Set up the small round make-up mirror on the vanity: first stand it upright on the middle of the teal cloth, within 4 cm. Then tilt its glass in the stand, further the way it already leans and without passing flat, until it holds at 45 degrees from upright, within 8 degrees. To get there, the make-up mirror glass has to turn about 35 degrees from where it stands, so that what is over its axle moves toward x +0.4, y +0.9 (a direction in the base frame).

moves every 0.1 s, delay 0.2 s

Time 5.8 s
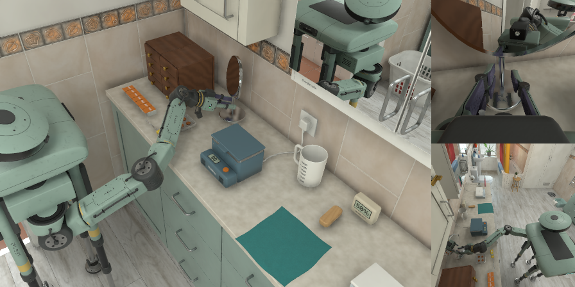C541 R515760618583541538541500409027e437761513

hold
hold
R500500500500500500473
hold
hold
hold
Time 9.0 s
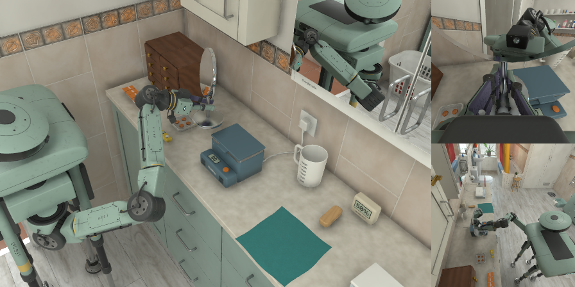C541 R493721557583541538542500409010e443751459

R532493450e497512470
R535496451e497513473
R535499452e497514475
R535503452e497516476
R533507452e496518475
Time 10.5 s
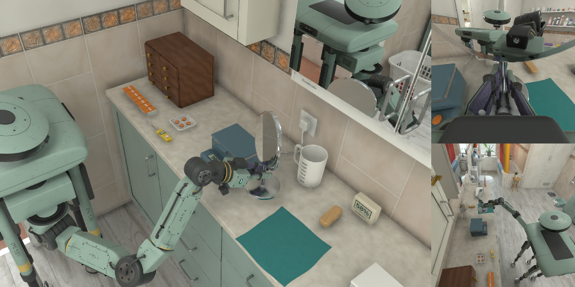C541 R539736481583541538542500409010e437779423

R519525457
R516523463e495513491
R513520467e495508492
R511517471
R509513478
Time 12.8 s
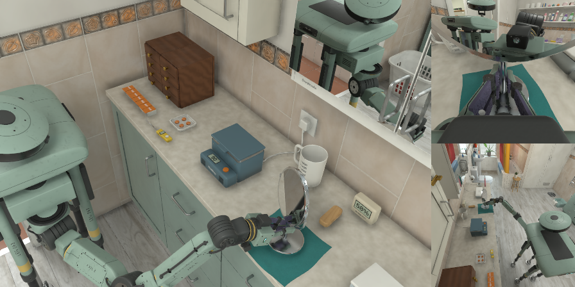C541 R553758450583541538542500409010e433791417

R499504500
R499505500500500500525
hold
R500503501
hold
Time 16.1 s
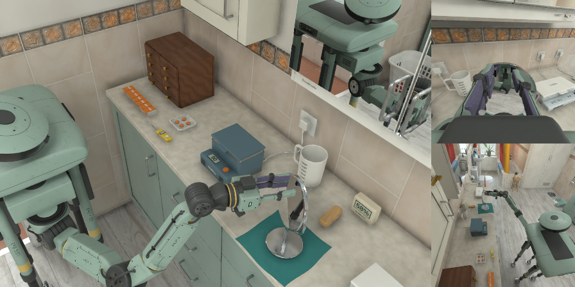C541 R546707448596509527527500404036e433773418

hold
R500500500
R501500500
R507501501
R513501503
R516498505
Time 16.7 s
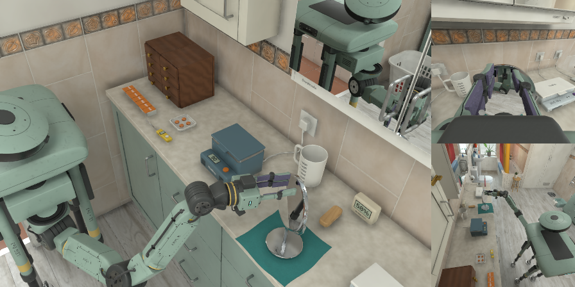C541 R546707448596509527527500404036e433773418

R515496505
R515496504
R516500504
R516503504
R513504504
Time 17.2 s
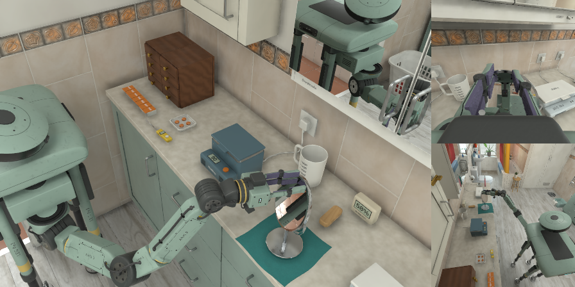C541 R554707450596509527527500404036e436769425

R508504502
hold
hold
hold
R493492498500500500503
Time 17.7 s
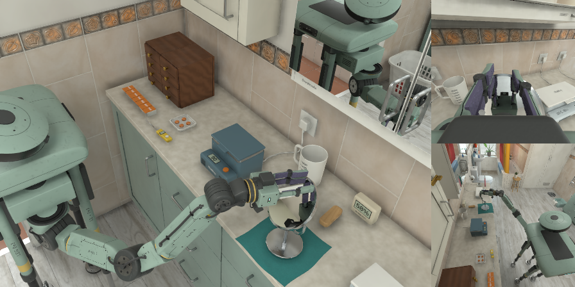C541 R558708451596509527527500404036e438768427

R484484496500500500519
R474473493
R470468492500500500527
R468465492
R470468493500500500525
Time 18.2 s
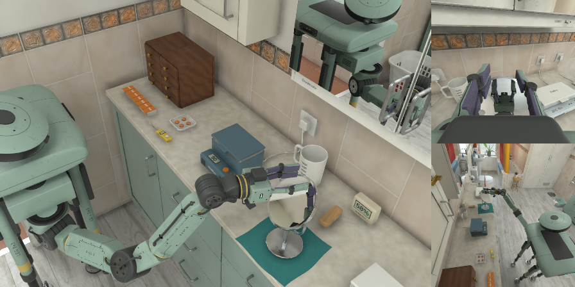C541 R549699449596508527527500404059e435764424

R477476495e490484493
R484484496
R492492498
hold
hold
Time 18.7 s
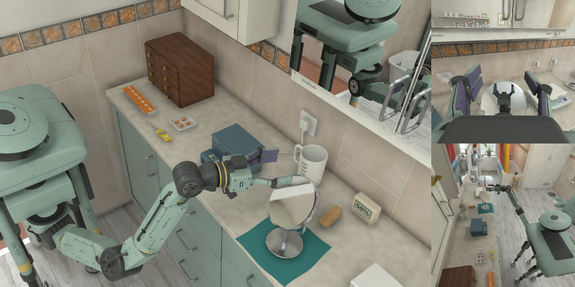C541 R539688446596509527527500404084e430758421

hold
hold
hold
hold
hold
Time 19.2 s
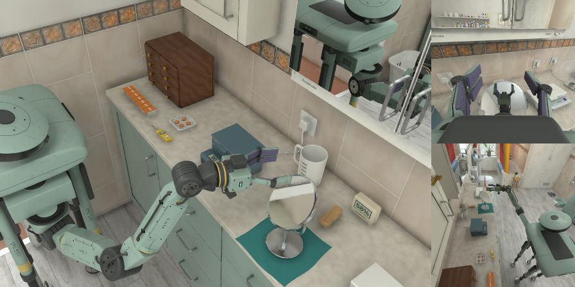C541 R539687446596508527527500404084e430758421

hold
hold
hold
hold
hold
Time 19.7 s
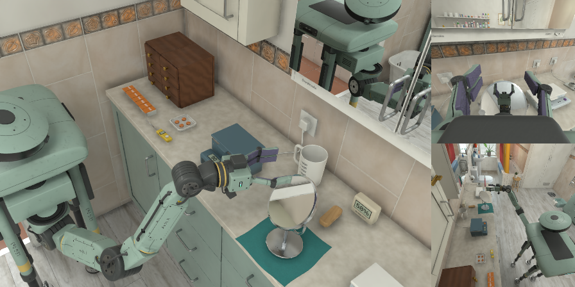C541 R539687446596508527527500404084e431758421

done
